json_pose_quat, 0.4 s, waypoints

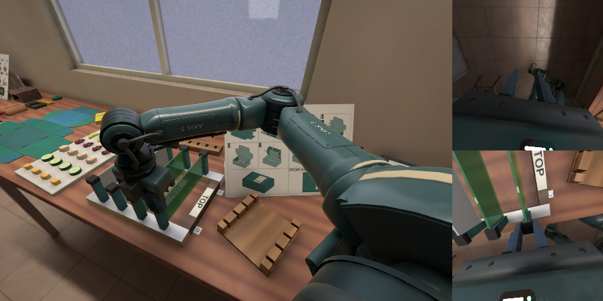R 422 -89 125, 5 -6 -100, -87 -50 -1, 23. L 340 418 217, 0 0 -100, 30 -95 0, 35. Base. Camera 97 -52 488, 65 -48 -59, -60 -80 0
{"right": {"position": [0.422, -0.089, 0.125], "rotation": [0.015, 0.866, -0.499, 0.035], "gripper": 0.023}, "left": {"position": [0.340, 0.418, 0.217], "rotation": [0.001, -0.988, -0.151, -0.001], "gripper": 0.035}, "base": [0.000, 0.000, 0.000]}

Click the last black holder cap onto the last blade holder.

{"right": {"position": [0.421, -0.090, 0.123], "rotation": [0.018, 0.866, -0.499, 0.031], "gripper": 0.000}, "left": {"position": [0.342, 0.417, 0.217], "rotation": [0.002, -0.988, -0.152, 0.000]}}
